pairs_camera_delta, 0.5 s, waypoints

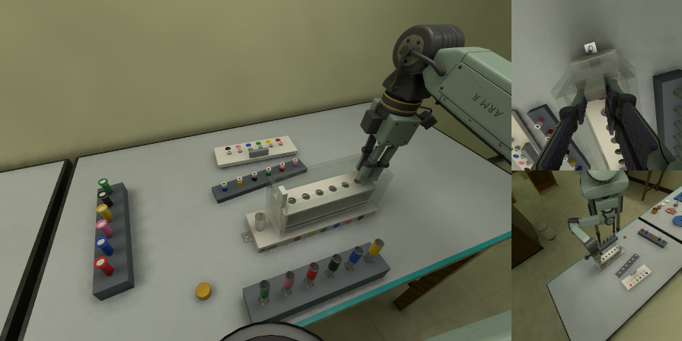R 248 -5 526, -7 74 67, 5 67 -74, 23. Base. Head 10 43. Camera 486, 0 -73 -69

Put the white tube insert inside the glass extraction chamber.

position x=+0 y=+7 z=+7 rotation rx=-0.1 ry=-0.3 rz=+0.3 grip=-11 | base forward=+0 left=+0 turn_left=+0.0
